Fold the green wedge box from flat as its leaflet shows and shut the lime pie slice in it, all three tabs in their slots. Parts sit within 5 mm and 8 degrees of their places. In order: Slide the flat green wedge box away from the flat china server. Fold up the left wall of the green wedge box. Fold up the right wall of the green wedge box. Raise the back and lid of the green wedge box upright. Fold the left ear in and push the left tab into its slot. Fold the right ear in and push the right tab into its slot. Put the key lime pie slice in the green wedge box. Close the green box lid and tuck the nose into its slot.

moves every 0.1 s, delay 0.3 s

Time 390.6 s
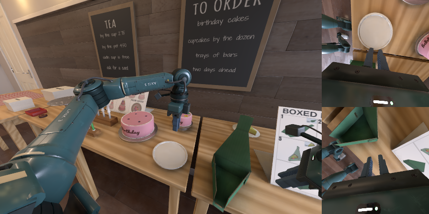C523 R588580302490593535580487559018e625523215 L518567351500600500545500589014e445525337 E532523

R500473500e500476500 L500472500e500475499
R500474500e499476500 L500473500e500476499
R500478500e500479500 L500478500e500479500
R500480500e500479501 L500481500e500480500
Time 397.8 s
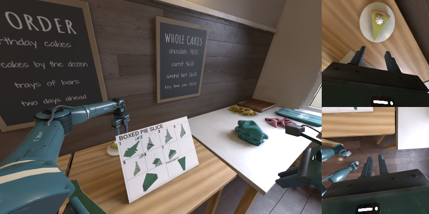C523 R588580302490593535580487559018e625523215 L435613400500600500545500589057e413547329 E532523

L495506502
hold
hold
hold
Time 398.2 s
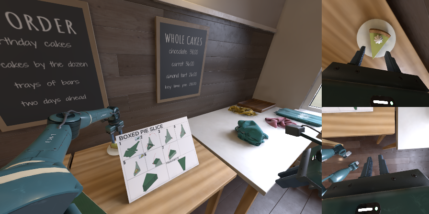C523 R588580302490593535580487559018e625523215 L424626403500600500545500589057e417552331 E532523

L499508502500501500500
L498517504500502500500
L499520504
L500517502
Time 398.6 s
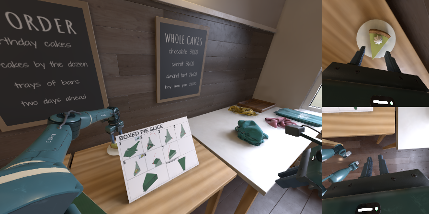C523 R588580302490593535580487559018e625523215 L424626403500600500545500589057e417552331 E532523

L501513500
L500510500500500500497
L500507500
L500504500500500500496
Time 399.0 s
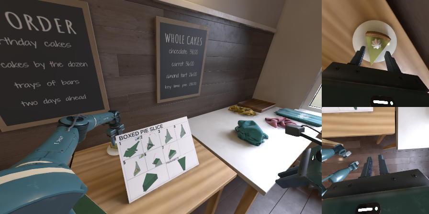C523 R588580302490593535580487559018e625523215 L424633405500600500547500588057e421556333 E532523

hold
L500500500500500500497
hold
L500500500500500500497
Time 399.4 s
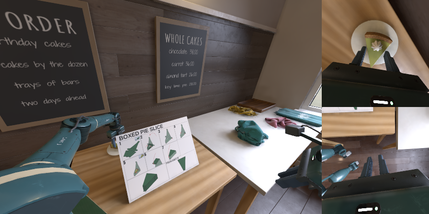C523 R588580302490593535580487559018e625523215 L424636405500600500547500588052e423558333 E532523

hold
hold
hold
L500500500500500500497
L500500500500500500496
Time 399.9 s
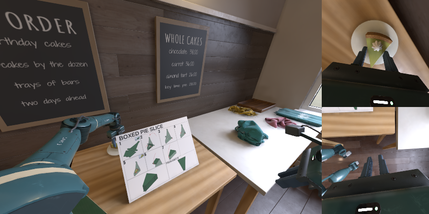C523 R588580302490593535580487559018e625523215 L424636405500600500547500588047e423558333 E532523

L500500500500500500509
L500500500500500500497
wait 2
L500500500500500500496
L500500500500500499509
L500500500500500500497
L500500500500500500496
L500500500500500500509
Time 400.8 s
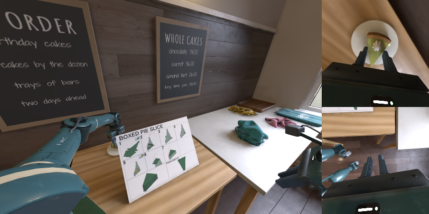C523 R588580302490593535580487559018e625523215 L424636405500600500547500588043e423558333 E532523

L500500500500500500497
hold
L500500500500500500509
L500500500500500500509
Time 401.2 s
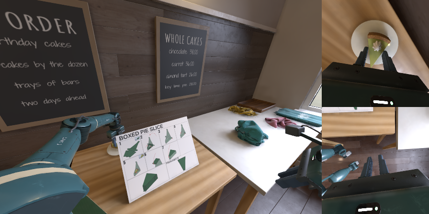C523 R588580302490593535580487559018e625523215 L424636405500600500547500588042e423558333 E532523

L500500500500500500509
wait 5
L500498500
L500496500
L500493500
L500490500
L500485500
L500482500
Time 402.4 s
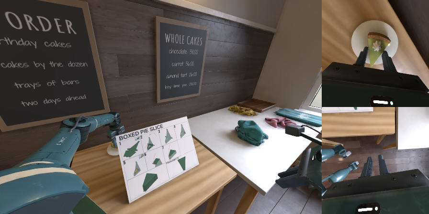C523 R588580302490593535580487559018e625523215 L424635404500600500547500588041e422558333 E532523

L500480500
L500482500
L500488500
hold
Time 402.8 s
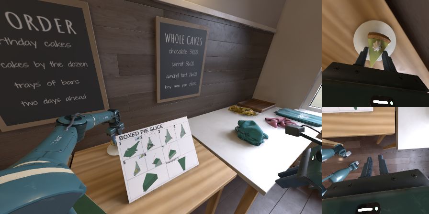C523 R588580302490593535580487559018e625523215 L424630404500600500547500588041e420555332 E532523

hold
hold
hold
L506488497500507500500
